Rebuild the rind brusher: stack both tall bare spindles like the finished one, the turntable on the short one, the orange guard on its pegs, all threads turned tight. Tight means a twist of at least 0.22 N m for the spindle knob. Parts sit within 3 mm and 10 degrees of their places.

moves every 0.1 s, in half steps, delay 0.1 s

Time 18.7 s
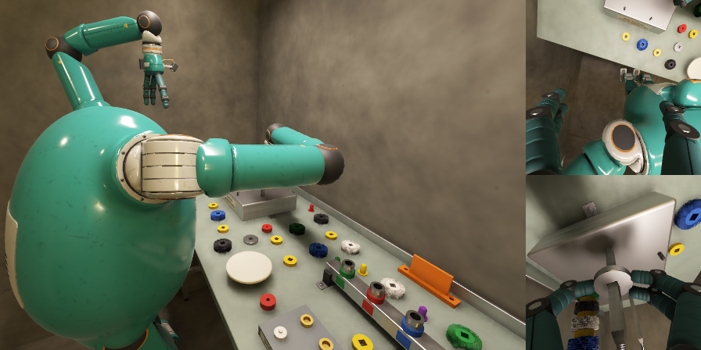C519 R502592490484589543402492479041t500469630i512528630m488527630e536544394 L410518479500600499566499425126t500575645i512426647m488426647e338482481

R503556499500500500500
R503554499
R503544499
R503532499
R503524499t500510497i500490496m500491496
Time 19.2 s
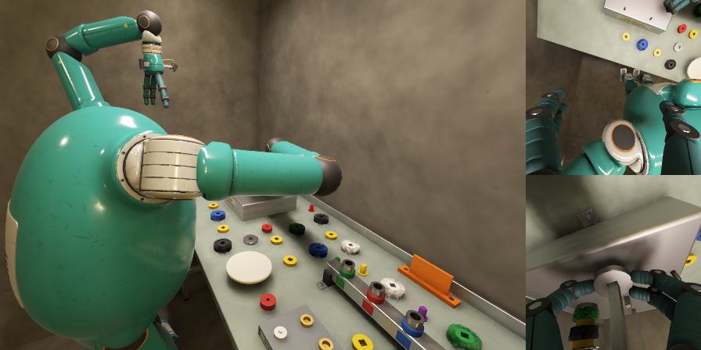C519 R502604490483588544403492479041t500469630i512528630m488527630e535551393 L410518479500600499566499425126t500575645i512426647m488426647e338482481

Rt500503499i500496499m500497499
R503504499t500499500i500501500m500501500
R503496499t500498500i500502500m500502500
R500492500t500496501i500503501m500504500
R499484502t500496501i500504503m500505501
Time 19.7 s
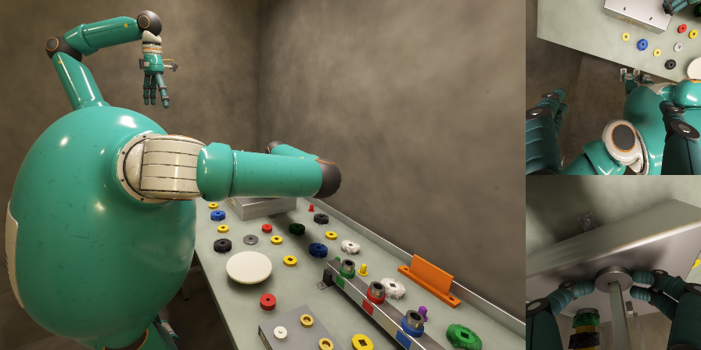C519 R503606490484589543402492479044t500468630i512530630m488528631e535552393 L410518479500600499566499425126t500575645i512426647m488426647e338482481

R500480500t500496504i500505505m500506504
R500484500t500498503i500503504
hold
hold
hold
R500486500
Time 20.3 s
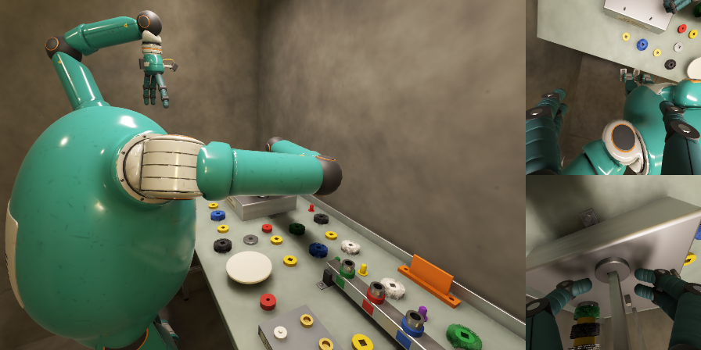C519 R503603490484588544402492479054t500464634i512535635m488535635e535550393 L410518479500600499566499425126t500575645i512426647m488426647e338482481

R500472500
R500464500
R500468500
R500482500
R500494500
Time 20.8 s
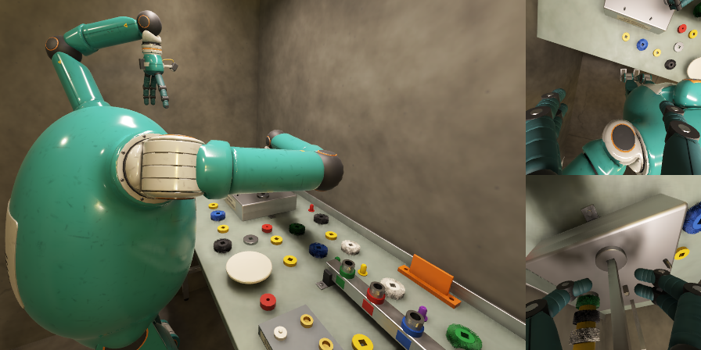C519 R503596490484588544402492479054t500464633i512535635m488535635e536547393 L410518479500600499566499425126t500575645i512426647m488426647e338482481

hold
hold
Rt500498502i500502502m500502502
Rt500490508i500511508m500510508
Rt500476512i500525512m500524512
Rt500469510i500533510m500533510
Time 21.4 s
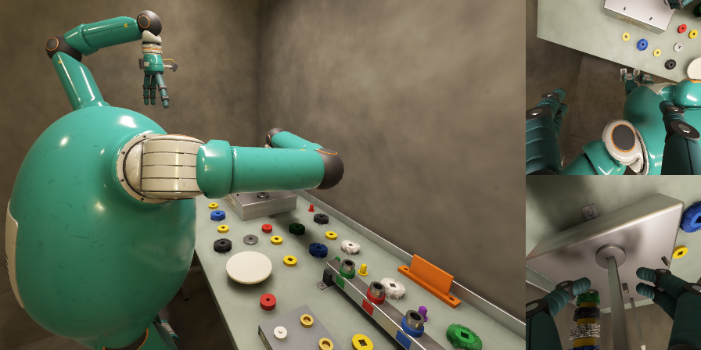C519 R503595490484588544402492479066t500458638i512541640m488541639e536546393 L410518479500600499566499425126t500575645i512426647m488426647e338482481

Rt500475505i500528504m500529504
hold
Rt500491499
Rm500501500
hold
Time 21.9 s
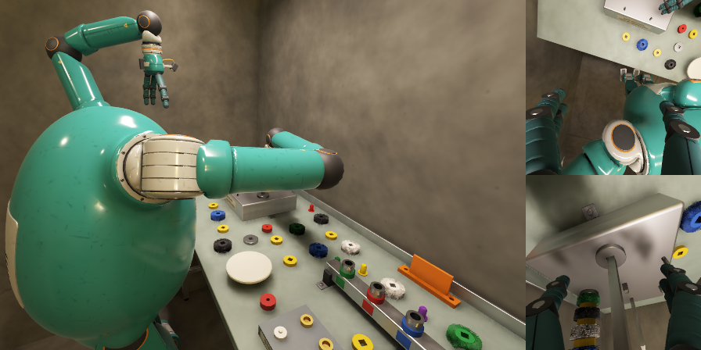C519 R503595490484588544402492479126t500427646i512574646m488574646e536547393 L410518479500600499566499425126t500575645i512426647m488426647e338482481

Rt500499500
R505502491500504500500t500511500i500491500m500491500
R515502476500510500500t500513500i500487500m500487500
R531504456500518500500t500512500i500488500m500488500e522492452
R549506431500526500500t500508500i500489500m500489500e526490428
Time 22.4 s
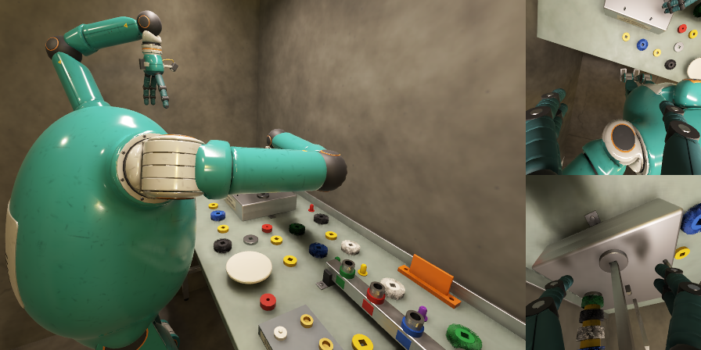C519 R505595486486588544402492485111t500435646i512564647m488564647e537547391 L410518479500600499566499425126t500575645i512426647m488426647e338482481

R561510415498532499500t500506500i500488500m500488500e526494411
R563508409498534499500t500506500i500488500m500488500e521492407
R562510411497534501500t500506500i500488500m500488500
R563508414499534502500t500507500i500495500m500495500
R564510412500534500500t500507500i500495500m500495500
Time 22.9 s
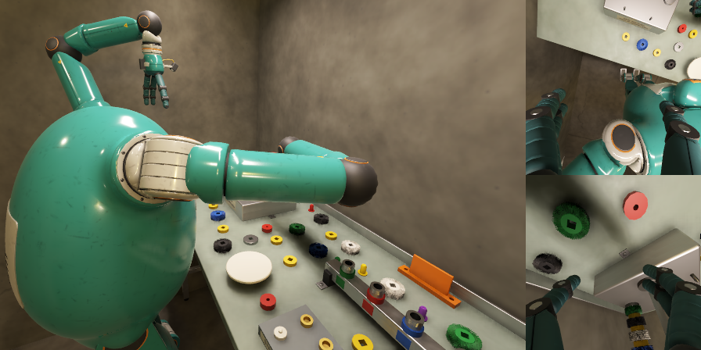C519 R522598464500589546401492515086t500445646i512548647m488548647e543544368 L410518479500600499566499425126t500575645i512426647m488426647e338482481

R562510411498536499500t500508500i500496500m500496500
R562510411497536501500t500503500i500499500m500499500
R562508413497534501500t500504500i500494500m500494500
R564508412498534499500t500500499i500499500m500498500
R564510412500534500500t500503500m500499500
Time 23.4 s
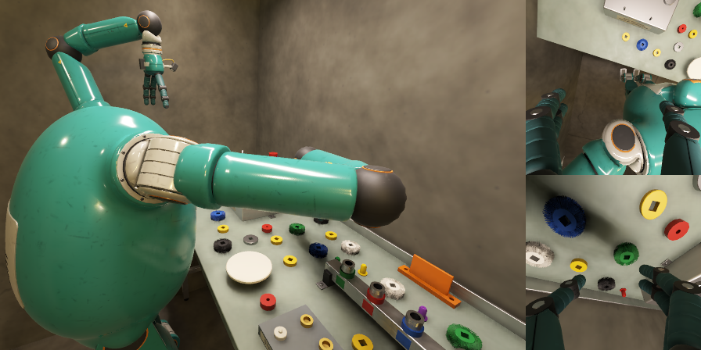C519 R540600439515589542412492547073t500452646i512543647m488543647e542541343 L410518479500600499566499425126t500575645i512426647m488426647e338482481

R562510411499534502500i500498500m500498500
R562508413497536501500t500510499i500492499m500492499e476466439
R563508414498536499500t500502500i500499500m500499500
R563508414500534500500i500503500m500503500
R564510412499534502500
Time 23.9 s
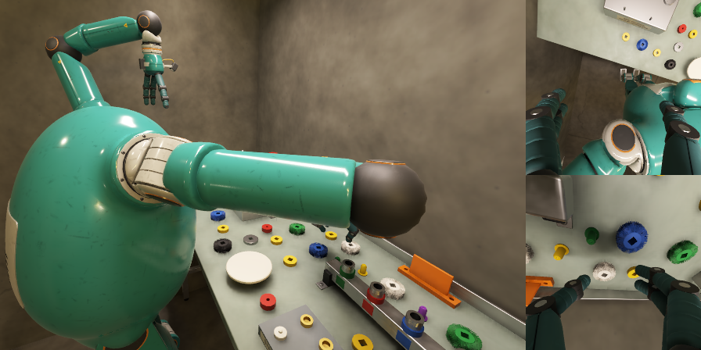C519 R558603415528590535432493573063t500458645i512539646m488539646e536533324 L410518479500600499566499425126t500575645i512426647m488426647e338482481

R564508412497536501500i500503500
R563508414498534499500m500501500
R564510412500534500500
R564510412500536500500
R563508414499534502500
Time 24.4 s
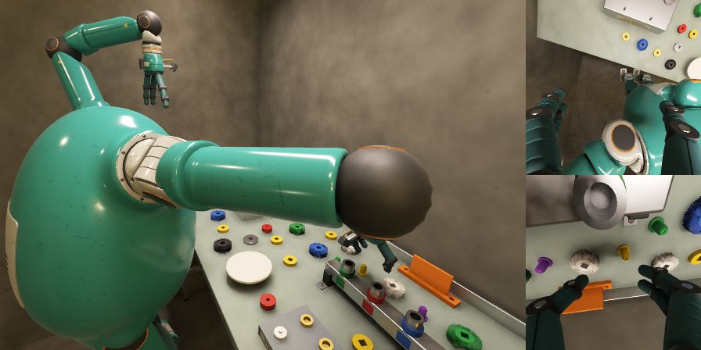C519 R576605391536590523460492591069t500456646i512543647m488543647e529527313 L410518479500600499566499425126t500575645i512426647m488426647e338482481

R564508412497534501500
R564508412498536499500
R562510413500536500500
R563510414500534500500
R563510414500534500500
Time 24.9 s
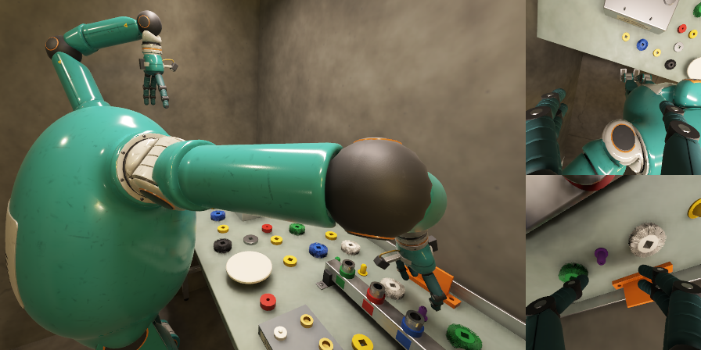C519 R594608367541591510492493599069t500456646i512543647m488543647e526525309 L410518479500600499566499425126t500575645i512426647m488426647e338482481

R561512417499536502500
R548516433499530502500
R531516460500520500500
R515512481498512499500
R503506495498504499500
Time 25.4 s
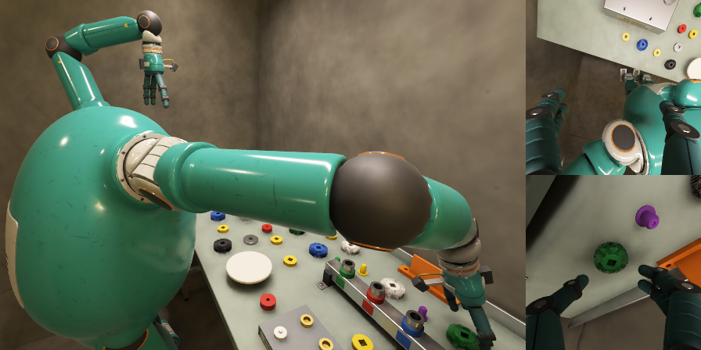C519 R607612350541591499518493598069t500456646i512543647m488543647e527528310 L410518479500600499566499425126t500575645i512426647m488426647e338482481

R500500500
hold
R500500500
R497502501500502500500
R493506505500506500500
R490516506500506500500e503500504
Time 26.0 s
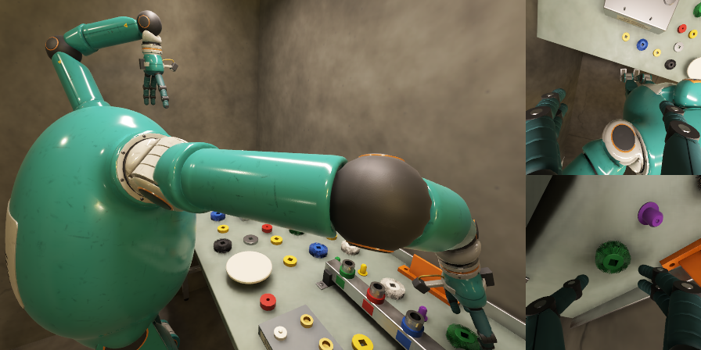C519 R607612349542591498520493598069t500456646i512543647m488543647e528529310 L410518479500600499566499425126t500575645i512426647m488426647e338482481

R493530505500504500500e509508509
R495536504500504500500
R499532502
R498524499
R501510498
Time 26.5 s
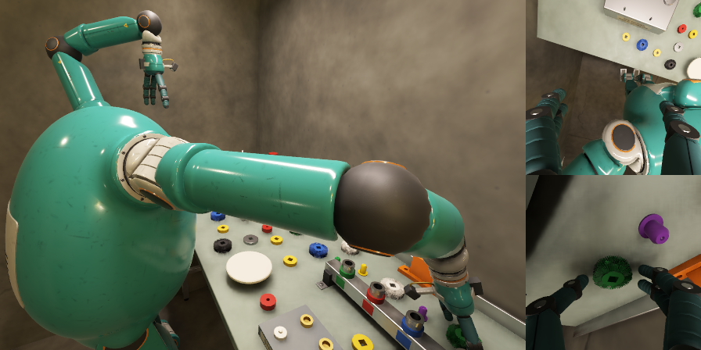C519 R605620351541591496524494597069t500456646i512543647m488543647e529531312 L410518479500600499566499425126t500575645i512426647m488426647e338482481

R500504500500498500500t500508500i500492500m500492500
R500504500500496500500t500512500i500488500m500488500
R502502501502494501500t500508500i500493500m500493500
R500502500502494501500t500510498i500492499m500493499
R500504500500494500500t500518495i500486497m500486497
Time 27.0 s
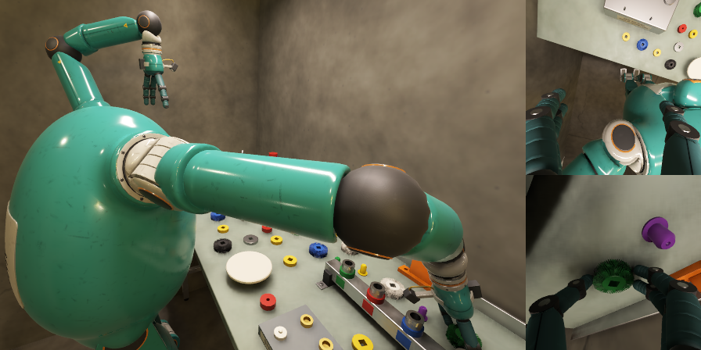C519 R605620351541591497522494597054t500464646i512535647m488535647e529532312 L409518479500600499566499425126t500575645i512426647m488426647e338482481

Rt500525493i500481496m500480496
Rt500522494i500483497
R499502497t500522494i500482497m500480496
Rt500520495i500484497m500481496
R498492499t500519495i500485497m500482496
R498474499t500518496i500486498m500483497
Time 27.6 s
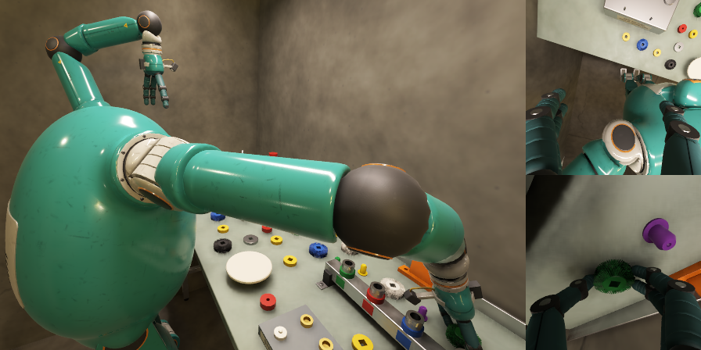C519 R606621351542591498519493598050t500466645i512533646m488534646e529532312 L410518479500600499566499425126t500575645i512426647m488426647e338482481

R491452516500496500500
R472438539500492500500t500517496i500487498m500484497
R457438558500488500500
R449444572500484500500t500517496i500488498m500485497
R443454578499482502500
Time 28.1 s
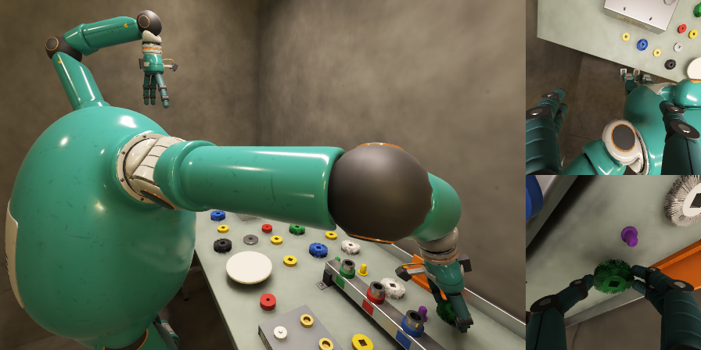C519 R600608358542591500514493599050t500466645i512532646m488534646e526525310 L410518479500600499566499425126t500575645i512426647m488426647e338482481

R441460582500482500500
R440464581500482500500
R439466583501482503500
R440468584501482503500
R440470584500482500500
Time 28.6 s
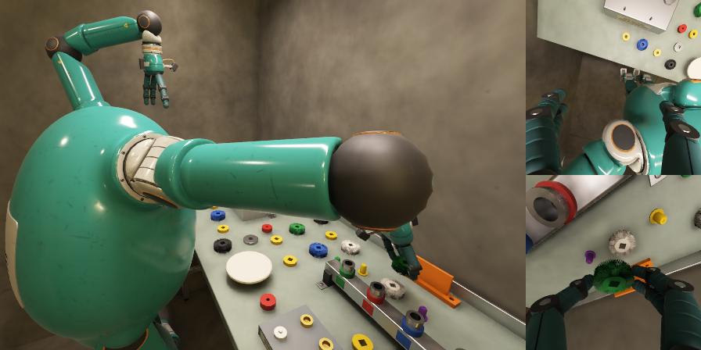C519 R583597380541591507496494600050t500466645i512533646m488534646e527523311 L410518479500600499566499425126t500575645i512426647m488426647e338482481

R440468584500482500500t500516497i500489498m500486497e522504530
R440466584502482501500e524504539
R439466583500482500500e529516543
R439470583499482502500e531518551
R440470584499482502500
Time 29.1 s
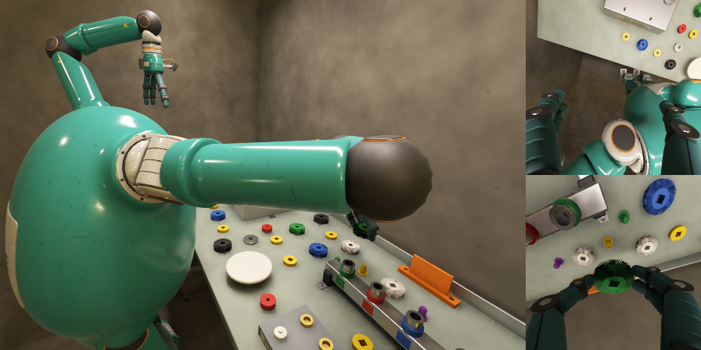C519 R566588403539591514480494598050t500466645i512533646m488534646e534526321 L410518479500600499566499425126t500575645i512426647m488426647e338481481

R440464584500482500500
R437470582502482501500
R440466581502482501500
R441466582500482500500
R440468584500482500500
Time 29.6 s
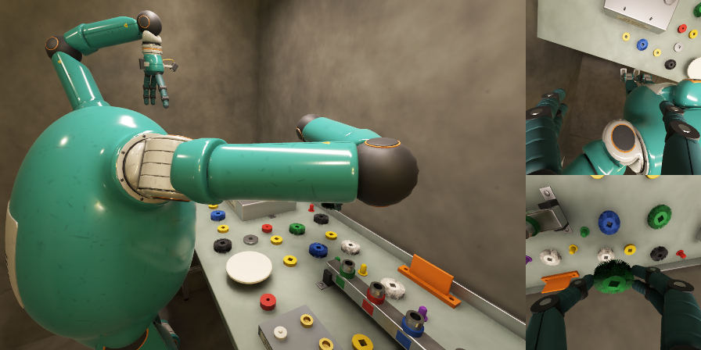C519 R549579425536591521463493593050t500466645i512533646m488534646e541530339 L410518479500600499566499425126t500575645i512426647m488426647e338481481

R440468584500482500500
R439466583500482500500e505488591
R439466583502482501500
R439468583502480501500
R440470584500480500500
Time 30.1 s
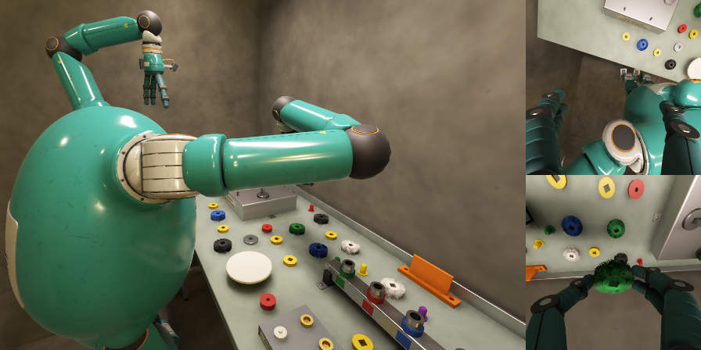C519 R532569448532591527448494585050t500466645i512533646m488534646e543528365 L410518479500600499566499425126t500575645i512426647m488426647e338481481

R440472584500482500500
R439476583500482500500
R438480584500482500500
R438486584502482501500
R438496584502480501500
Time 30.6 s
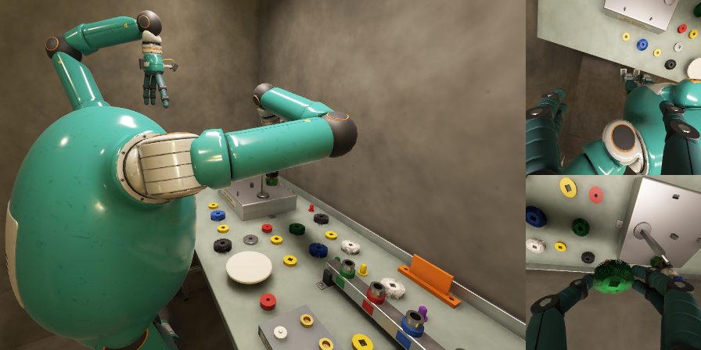C519 R515562471527591531433494574050t500466645i512533646m488534646e537525390 L410518479500600499566499425126t500575645i512426647m488426647e338481481

R446502573503484499500
R462506552501488498500
R479506530
R492504511502498501500e493496508
hold
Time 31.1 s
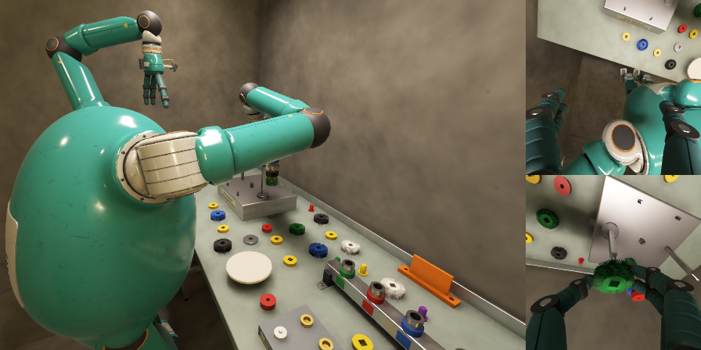C519 R502563488523591534425494565050t500466645i512533646m488534646e528525405 L409518479500600499566499425126t500575645i512426647m488426647e338482481

hold
hold
R501512503
R503524504
R501532503
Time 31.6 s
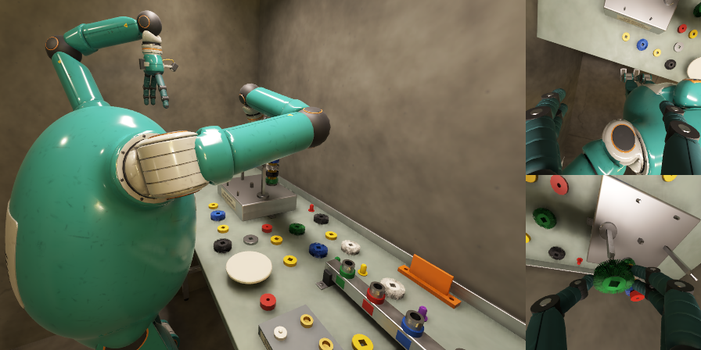C519 R502564488522591535424493565050t500466645i512533646m488534646e528525405 L410518479500600499566499425126t500575645i512426647m488426647e338481481

R500534500
R500536500
R500536500
R500540500
R500546500
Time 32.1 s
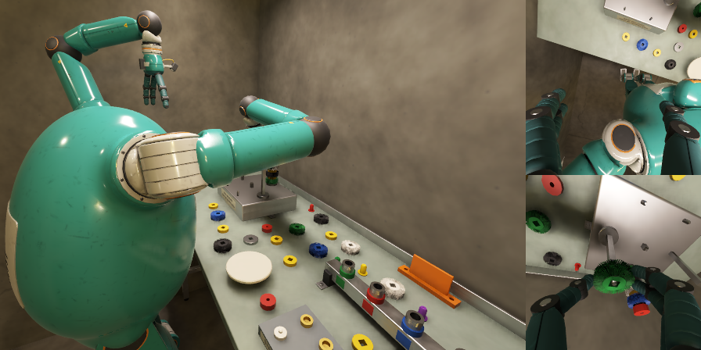C519 R502573489522591535424493565050t500466645i512533646m488534646e529531405 L410518479500600499566499425126t500575645i512426647m488426647e338481481

R503554499
R502560501
R502562501
R502562501
R502558501
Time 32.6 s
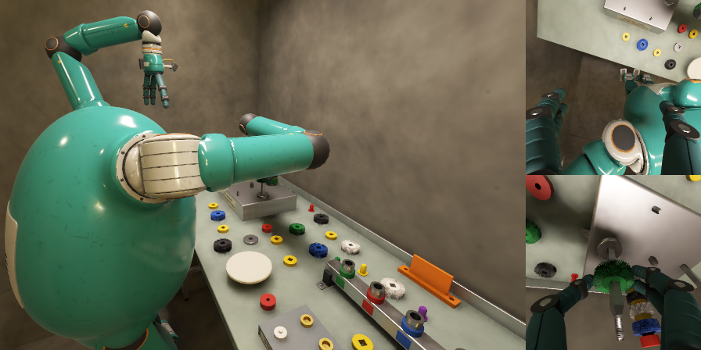C519 R502588488522591535424493565050t500466645i512533646m488534646e530539405 L410518479500600499566499425126t500575645i512426647m488426647e338481481

R503552499
R503538499
R502524501498500499500t500511498i500492499m500490498
R502512501t500504500i500497500m500496500
R502502501t500499500i500501500m500501500
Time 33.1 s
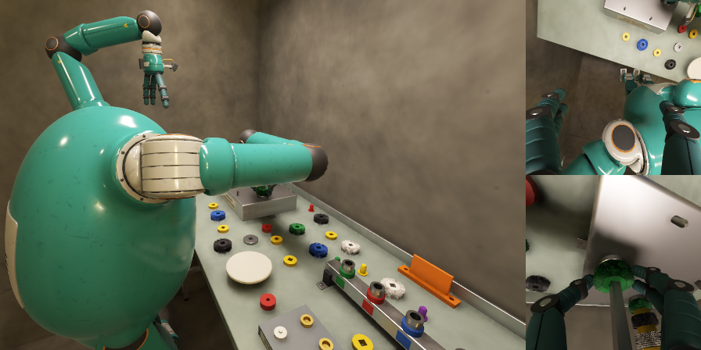C519 R502600488522591535424493565050t500466645i512533646m488534646e529546405 L410518479500600499566499425126t500575645i512426647m488426647e338481481

Rt500498500i500502500m500502500
Rt500497500i500503500m500503500
Rt500496500i500504500m500504500
Rt500494500i500507500m500505500
Ri500505500m500504500
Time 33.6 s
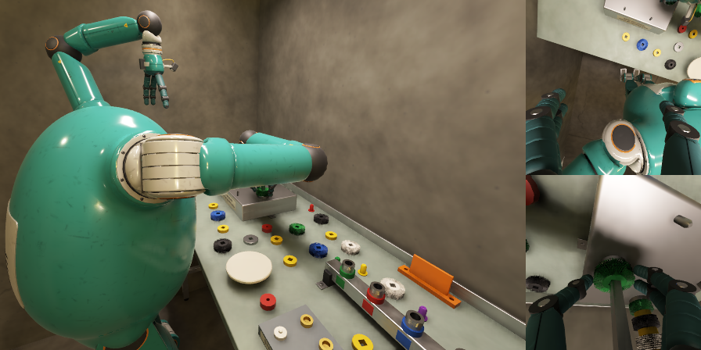C519 R503600488522591535424494565057t500462646i512536647m488537647e529546405 L410518479500600499566499425126t500575645i512426647m488426647e338481481

Rt500497500
R498498499t500505500i500495500m500495500
R496486495t500505500i500495500m500495500e503486499
R491468491t500505500i500495500m500495500e505476498
R483444481i500498500m500498500e507466495
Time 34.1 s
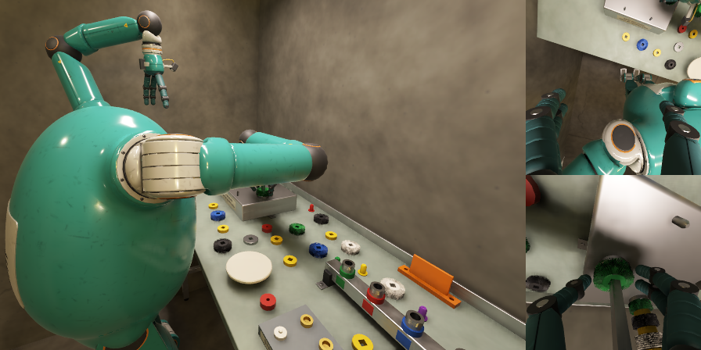C519 R502599488522591535424494565059t500461646i512538647m488538647e529545405 L410518479500600499566499425126t500575645i512426647m488426647e338481481

R479426472500498500500t500508499i500494499m500494499
R480422457502492501500t500503500i500498500m500498500
R487434440501486503500t500508499i500494499m500494499
R501466428499478502500t500498500i500501500m500501500
R516500420499470502500
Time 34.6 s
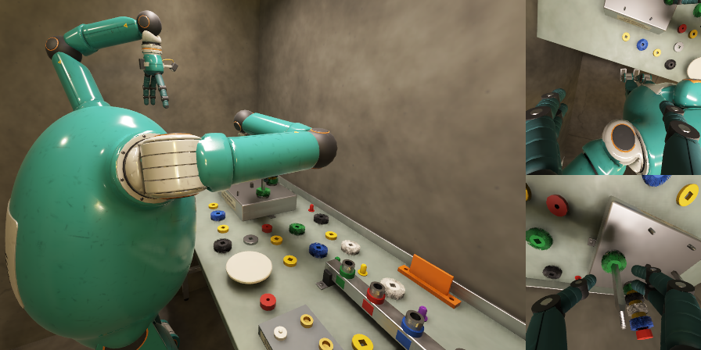C519 R498581478520591537421493561048t500468645i512533646m488533646e533535399 L409518479500600499566499425126t500575645i512426647m488426647e338482481

R526530419501466503500
R531548423501466503500
R534560430501468503500
R535566432501468503500
R537568433501468503500
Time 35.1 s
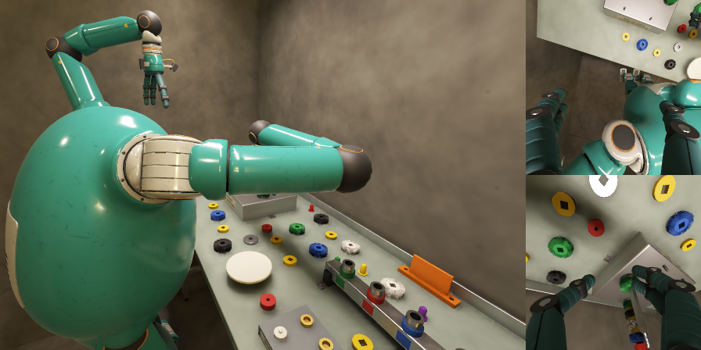C519 R504589457506591542407490534051t500466645i512534646m488534646e543541371 L410518479500600499566499425126t500575645i512426647m488426647e338482481

R536568435499468502500
R534566439499468502500
R531564444499470502500
R522550460499478502500
R512534479499486502500
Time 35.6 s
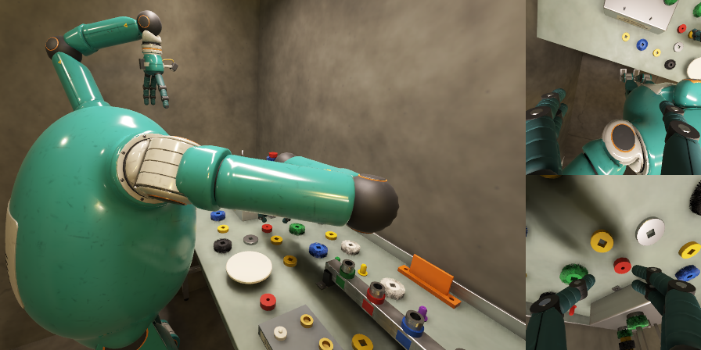C519 R513607440491591541401488505051t500465645i512534646m488534646e543546346 L410518479500600499566499425126t500575645i512426647m488426647e338482481

R507518492500492500500
R501506498
hold
hold
R499504497500504500500
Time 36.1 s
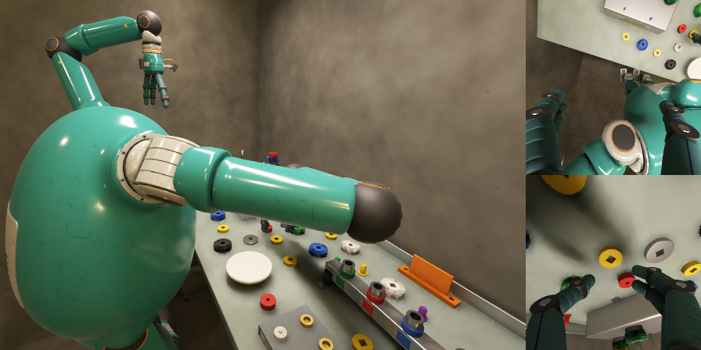C519 R515612437488591541401488498051t500465645i512534646m488534646e542547342 L410518479500600499566499425126t500575645i512426647m488426647e338482481

R500512496500508500500
R500526496500508500500e499506497
R500536496500506500500
R499534497
R498528499
